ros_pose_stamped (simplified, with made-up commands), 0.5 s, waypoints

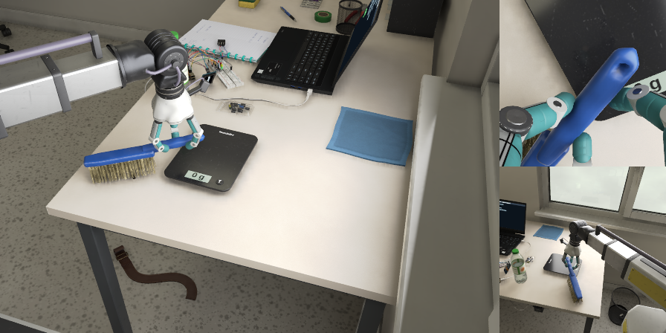R 432 502 826, -6 12 -99, 51 -85 -13, 36, tips 0 -16 150, 26 17 146, -27 15 146. Camera 865 -307 1544, -22 72 -66, 95 30 1
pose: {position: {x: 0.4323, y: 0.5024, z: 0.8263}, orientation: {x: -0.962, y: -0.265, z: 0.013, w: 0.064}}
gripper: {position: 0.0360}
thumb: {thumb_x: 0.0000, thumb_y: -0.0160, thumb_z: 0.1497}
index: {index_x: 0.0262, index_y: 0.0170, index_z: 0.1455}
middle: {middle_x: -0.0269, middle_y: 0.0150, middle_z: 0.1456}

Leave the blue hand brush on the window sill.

pose: {position: {x: 0.4318, y: 0.5026, z: 0.8854}, orientation: {x: -0.961, y: -0.267, z: 0.021, w: 0.064}}
gripper: {position: 0.0215}
thumb: {thumb_x: 0.0000, thumb_y: 0.0059, thumb_z: 0.1390}
index: {index_x: 0.0229, index_y: 0.0022, index_z: 0.1421}
middle: {middle_x: -0.0232, middle_y: 0.0018, middle_z: 0.1422}
